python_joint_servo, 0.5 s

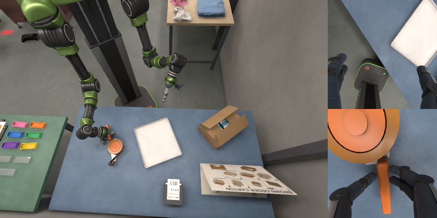R joints 25 4 95 -140 107 -95, 464 -326 829, -1 0 -100, -18 -98 0, 24, tips 0 -20 145, 12 21 147, -12 21 147. L joints 10 7 125 49 -106 122, 500 196 1031, 18 -10 -98, 32 -94 15, 126, tips 0 75 145, 12 -74 147, -12 -73 147. Torso joints 663. Base. Camera 929 -105 1910, -37 20 -91, 53 85 -3
right.servo_j([0.438, 0.075, 1.664, -2.438, 1.865, -1.656])
right.gripper.move(0.024)
right.move_thumb(0.000, -0.020, 0.145)
right.move_index(0.012, 0.021, 0.147)
right.move_middle(-0.012, 0.021, 0.147)
left.servo_j([0.179, 0.119, 2.190, 0.861, -1.852, 2.132])
left.gripper.move(0.126)
left.move_thumb(0.000, 0.075, 0.145)
left.move_index(0.012, -0.074, 0.147)
left.move_middle(-0.012, -0.073, 0.147)
torso.move(0.663)
base.move(0.000, 0.000, 0.000)

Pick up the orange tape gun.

right.servo_j([0.437, 0.073, 1.614, -2.448, 1.824, -1.692])
right.gripper.move(0.001)
right.move_thumb(0.000, 0.003, 0.135)
right.move_index(0.012, 0.002, 0.140)
right.move_middle(-0.012, 0.003, 0.140)
left.servo_j([0.178, 0.119, 2.189, 0.861, -1.852, 2.132])
left.move_middle(-0.012, -0.073, 0.146)
